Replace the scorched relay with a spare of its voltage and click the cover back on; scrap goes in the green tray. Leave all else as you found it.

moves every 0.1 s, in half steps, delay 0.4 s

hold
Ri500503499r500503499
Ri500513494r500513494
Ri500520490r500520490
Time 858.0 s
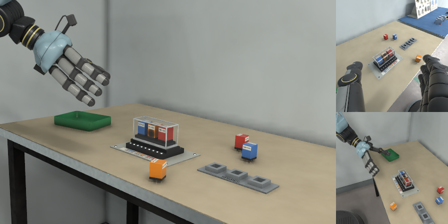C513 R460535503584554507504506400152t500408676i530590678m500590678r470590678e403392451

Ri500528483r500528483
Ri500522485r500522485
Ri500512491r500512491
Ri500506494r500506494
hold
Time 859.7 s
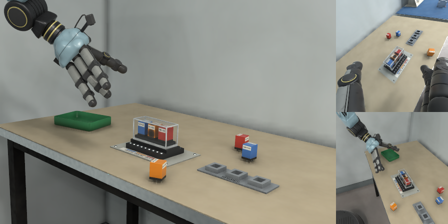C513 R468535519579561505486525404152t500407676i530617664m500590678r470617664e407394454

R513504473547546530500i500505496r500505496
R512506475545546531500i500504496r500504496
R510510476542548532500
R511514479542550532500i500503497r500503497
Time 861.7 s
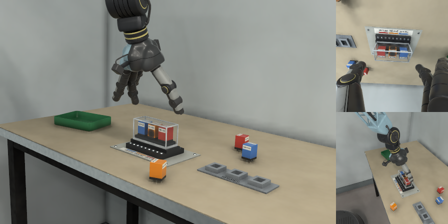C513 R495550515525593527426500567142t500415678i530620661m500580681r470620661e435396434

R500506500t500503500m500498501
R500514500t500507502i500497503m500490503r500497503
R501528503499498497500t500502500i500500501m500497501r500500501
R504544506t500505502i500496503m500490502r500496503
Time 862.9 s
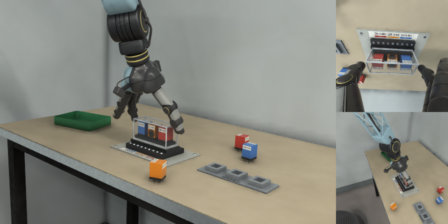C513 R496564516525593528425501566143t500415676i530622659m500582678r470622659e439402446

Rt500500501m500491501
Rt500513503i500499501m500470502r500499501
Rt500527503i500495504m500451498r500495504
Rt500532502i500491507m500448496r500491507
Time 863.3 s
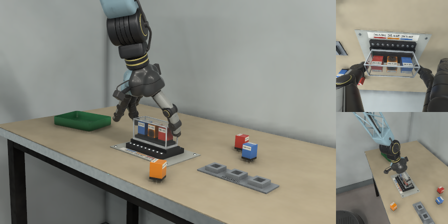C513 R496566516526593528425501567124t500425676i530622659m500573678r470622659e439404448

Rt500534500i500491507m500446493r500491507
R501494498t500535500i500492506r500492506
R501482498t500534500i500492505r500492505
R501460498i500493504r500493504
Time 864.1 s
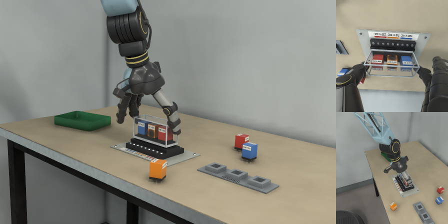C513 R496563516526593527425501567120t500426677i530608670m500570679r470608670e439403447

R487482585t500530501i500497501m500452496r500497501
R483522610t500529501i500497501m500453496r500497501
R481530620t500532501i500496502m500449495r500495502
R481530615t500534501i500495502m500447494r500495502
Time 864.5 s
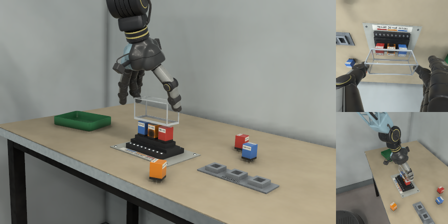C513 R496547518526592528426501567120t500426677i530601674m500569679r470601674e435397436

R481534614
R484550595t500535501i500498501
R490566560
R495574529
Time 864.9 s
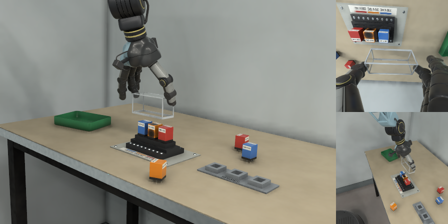C513 R492550541525593527425501567121t500425676i530597675m500569679r470597675e438402447

R500568509
R500552500
R499534497
R498518499
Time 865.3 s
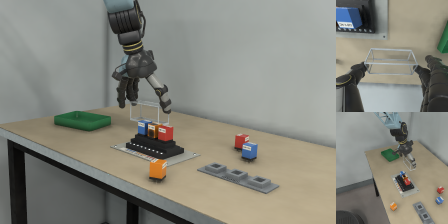C513 R489564558525593527426501567120t500425676i530595676m500569678r470594676e440414467

R500514500500500500500
hold
hold
hold
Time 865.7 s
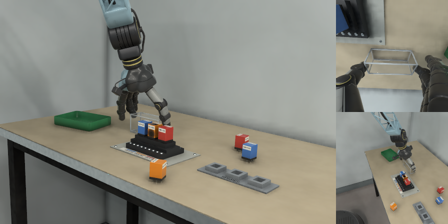C513 R489570558526592528425500567120t500425676i530595676m500568678r470594676e440417471

R497508501t500518502m500474501
R497506501t500501500m500500501
R497504501t500499500
R500504500m500501500
Rt500500501
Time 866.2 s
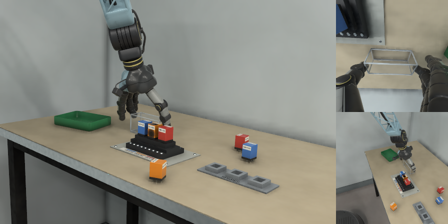C513 R490571558525592529425499566120t500424676i530595676m500568678r470594676e441418470

Rt500500501m500501500
Rt500496501i500502499m500505500r500502499
R500498500t500491500i500516492m500513500r500515492
R500486500t500488500i500520488m500514500r500517491
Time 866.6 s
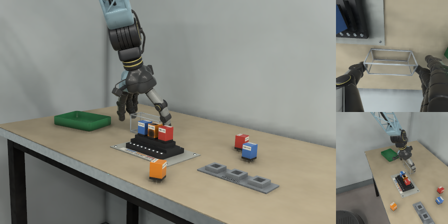C513 R489571558525593528425500566125t500422676i530595676m500570679r470594676e440418471

R500468500i500520486m500511499r500517490
R499438497t500496500i500512491m500505500r500515489
R500414496501502503500t500502500i500513489m500498500r500514489
R504410484502514510500t500507499m500493500
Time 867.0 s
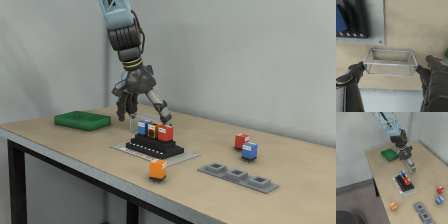C513 R489571558525593528425501566135t500417677i530599675m500576678r470598675e440418471

R508424470504528520500t500509499m500490500
R513458455505544531500t500510499m500489500
R515486443507556539500t500509500m500490500r500501499
R517504435509564545500t500508500m500489500
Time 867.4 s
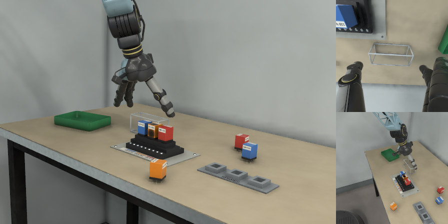C513 R489557558525593528426499568151t500410677i530619662m500585678r470621660e439410461

R517508430508566546500t500507500m500489500
R515510429504566547500t500507500m500489500
R517514430499566547500t500508500m500489500
R516516432497566547500t500508500m500488500
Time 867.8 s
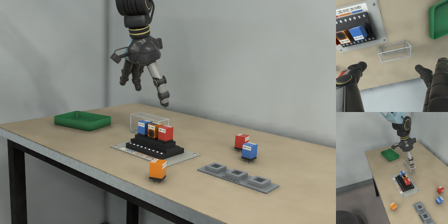C513 R491549549515595526450485585129t500421676i530620661m500573678r470624657e444408451

R517520430495566547500t500509499m500488500
R515520434491562545500t500509500m500488500
R512520444491554540500t500509500m500488500
R512516454493544532500t500509500m500488500
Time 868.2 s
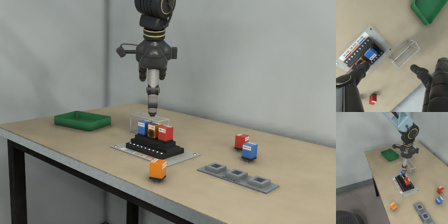C513 R494552534495596527508474596105t500430676i530620661m500558678r470624657e454409438

R510512462494536526500t500510500m500495500
R504508473496524518500t500510500m500495500
R504506484497514510500t500509500m500496500
Rt500510500
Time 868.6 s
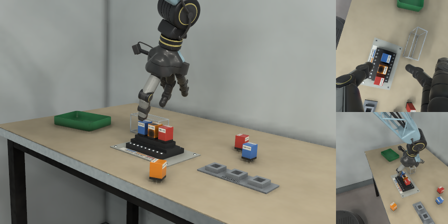C513 R496555522479594527550486586084t500438676i530620661m500546678r470624657e459412434

Rt500511500
Rt500503500
Rt500507499i500503497m500487497r500498502
Rt500502500i500505495m500499500r500501500
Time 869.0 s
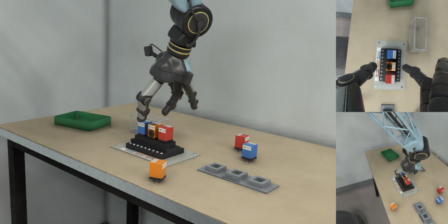C513 R497557516472592529567496574066t500449676i530620661m500538678r470624657e463413431

Rt500505500
Rt500504500i500503497m500506501r500501500
hold
Ri500506495m500499500
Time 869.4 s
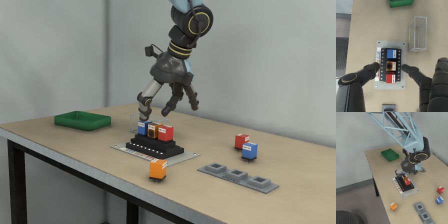C513 R497557516472591529567497574054t500456676i530619662m500534678r470624657e463413431

R498508499501500503500m500499500
R498518499t500505499i500506495m500492498r500499500
R500534500t500501500i500503497m500499500r500501499
R500542500t500504499m500495499
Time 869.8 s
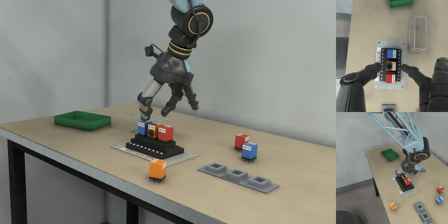C513 R497557516472592529567497574051t500461676i530618663m500535678r470625657e463413431

R500538500500502500500t500513497i500498502m500482495r500501499
R500526500t500502500i500502498m500499501r500504497
R498512499t500503501m500499502
R498504499t500503502m500506503
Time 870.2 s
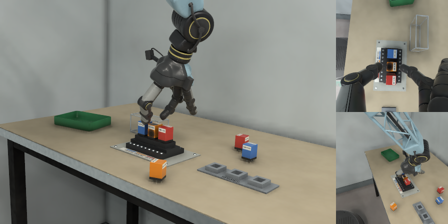C513 R497561516471591529567497574043t500464676i530624658m500530677r470621661e465416431

Rt500508501
Rt500505499m500491498r500499500
Rt500515495i500499500m500472490r500494505
Rt500524489i500496503m500458480r500493506
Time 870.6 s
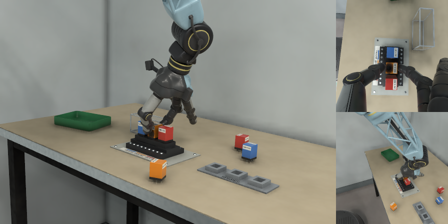C513 R497567516471591530568497574034t500469675i530622660m500526677r470623659e468419432

Rt500527488i500493505m500458478r500492506
Rt500528487i500494504m500458477r500492506
Ri500497502m500458478r500492506
Ri500499500r500492505
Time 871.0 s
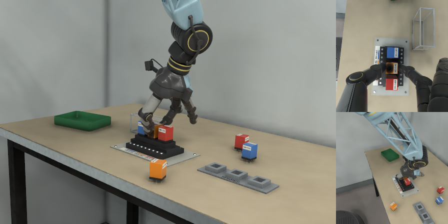C513 R497567516471591530568497574025t500474675i530620661m500523677r470622659e468419432

Rr500492505
R501496498r500492505
Ri500504497r500492505
Rr500492504
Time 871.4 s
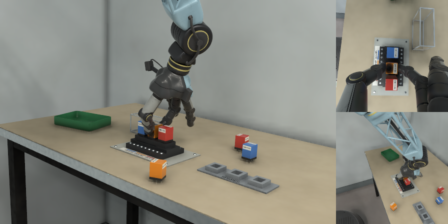C513 R497567516471591530568497574023t500475675i530607671m500521677r470613666e468419432

Rr500493503
Rr500495502
R499490497r500496502
R499480497
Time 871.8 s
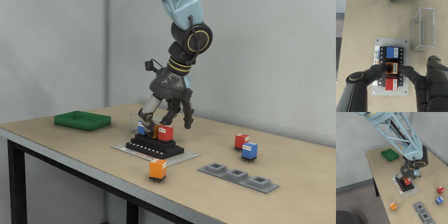C513 R497567516471591530568497574023t500475675i530602674m500521677r470602673e468419432

R498458499
R498432499
R495412502
R489406513500504500500
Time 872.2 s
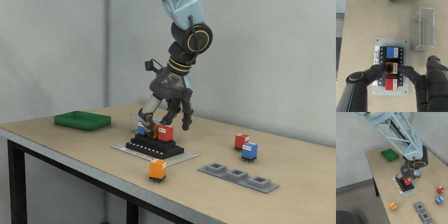C513 R497567516471591530568497574023t500475675i530602674m500521677r470595676e468418432

R469420531497516501500
R437458558496530500500
R419496578496538498500
R416512583496540498500
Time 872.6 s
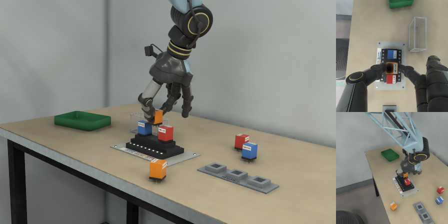C513 R497555516472591530568497573023t500475675i530602674m500521677r470594677e462412430

R420514576496538498500
R425516570499534497500
R429516565499532497500e458494544
R435516559499532497500
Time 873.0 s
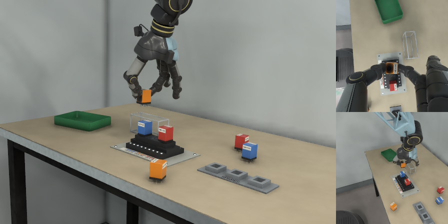C513 R486545527478592533580498560023t500475675i530602674m500521677r470594677e449404434

R439514559501530498500
R439516559501528498500
R440516557503530499500e458504548
R437520560503530499500e463508547
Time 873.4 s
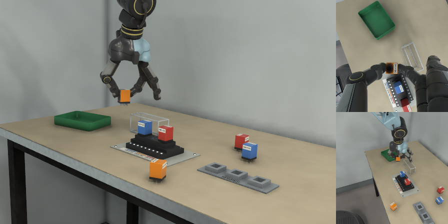C513 R470548542488593535593498537023t500475675i530602674m500521677r470594677e439402445

R436520562503532499500t500527488i500506496m500457476e458510553
R438520561503530499500e448512555
R444518555503528499500e443512552
R446518549503526499500e438512552
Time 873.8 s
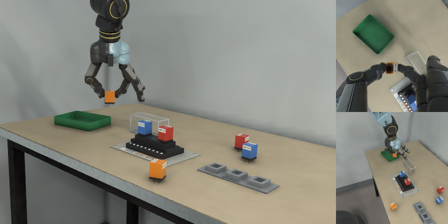C513 R458551555496593537599497516023t500475675i530602674m500521677r470594677e429402456

R447516547503524499500e433512554
R448516550503524499500e427514553
R455514545503522499500e430516546
R467512530503516499500e443514534
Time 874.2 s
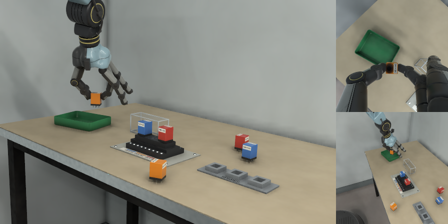C513 R444556569506592539600497492023t500475675i530603674m500521677r470594677e417406469

R481506520503510499500e460508522
R492502507e478502509
R497500501501502498500e492500503
Re498500499
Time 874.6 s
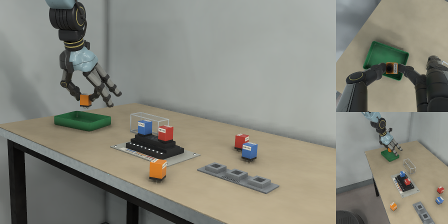C513 R435559578511592539597498477023t500475675i530603674m500521677r470594677e407408477

hold
hold
hold
hold
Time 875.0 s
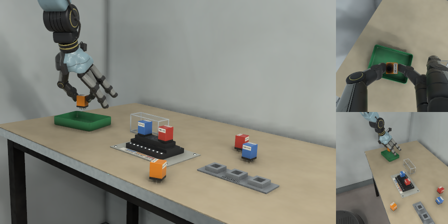C513 R432560580514591539596497473023t500475675i530603674m500521677r470594677e401409480

R500502500
hold
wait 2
R504508502
R505518503
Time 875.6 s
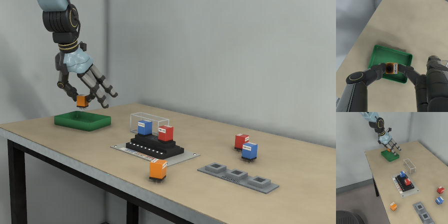C513 R432560580514591539596497472023t500475675i530603674m500521677r470594677e401409480

R505536503
R505548503
R504546502
R502536501498500499500
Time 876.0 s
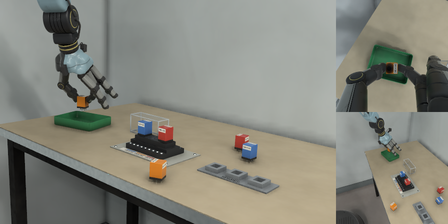C513 R433562580514591539596497472023t500475675i530603674m500521677r470594677e401410481

R500524500
R498518499
R500510500
hold
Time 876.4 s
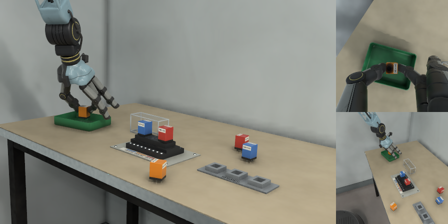C513 R434571581514591539596497473023t500475675i530603674m500521677r470594677e403415486

hold
Rt500520492i500504497m500466483
R500500500t500507498i500502499m500488496
Rt500499500i500501500m500500501
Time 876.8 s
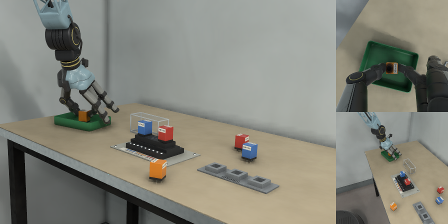C513 R434574581514591538596497473023t500475675i530603674m500521677r470594677e403417489

Rm500501500
R500500500
Rt500499500i500499500
Rt500497500i500504498m500503500r500506497
R500498500t500492500i500510493m500508500r500514493
R500486500t500487501i500515490m500513500r500519489
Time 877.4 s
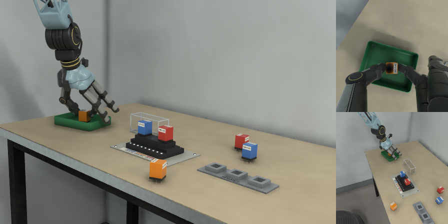C513 R434574581514591538596496473027t500473675i530603674m500523678r470594677e403417489

R500468500t500492501i500515489m500509500r500519488
R502440496t500496500i500512491m500504500r500516489
R505422489t500499500i500507494m500501500r500511491
R521426462i500505496r500507494
R538448432499500502500i500503497
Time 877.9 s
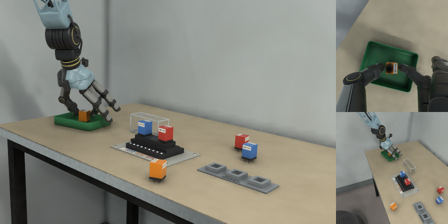C513 R434573581514591538596496473041t500467675i530611668m500531678r470606671e403416488

R554476409497502501500r500503497
R559496400497502501500i500502498
R556508396497502501500i500504496
R559510395496504503500r500503497
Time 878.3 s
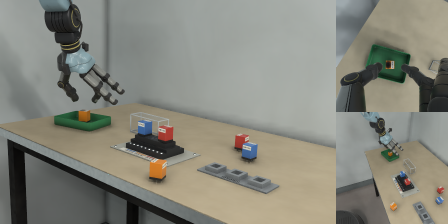C513 R435559578514591538596496473049t500463676i530623659m500535678r470620661e402408478

R558508397r500503497
R559506400497502501500r500503497
R559506400497502501500r500503497e541486444
R558508397497502501500r500503497e537488447
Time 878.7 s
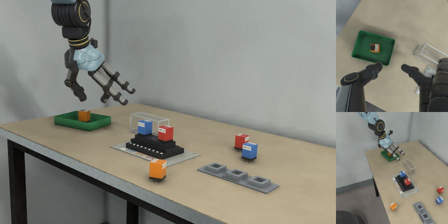C513 R447556558515592537596496471049t500463676i530622660m500535678r470619662e411401465

R557508399497502501500e537490444
R557508399495502502500r500505496e537492444
R556508401495502502500r500506495e535494444
R556506401497502501500e532494444
